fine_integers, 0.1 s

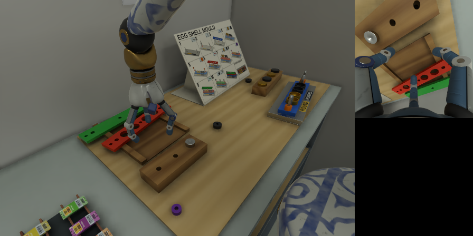R 582 81 93, 0 0 -100, 86 51 0, 89, tips 0 -53 147, 45 26 146, -45 26 147. Base. Camera 202 343 425, 60 -58 -55, -72 -70 -5
58176,8094,9292,-15546,-27299,-60,8881,0,-5269,14657,4530,2597,14631,-4542,2595,14682,0,0,0

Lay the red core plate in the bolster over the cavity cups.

62564,7016,8564,-17128,-26466,-150,8933,0,-5294,14658,4566,2609,14632,-4574,2610,14683,-4,14,1
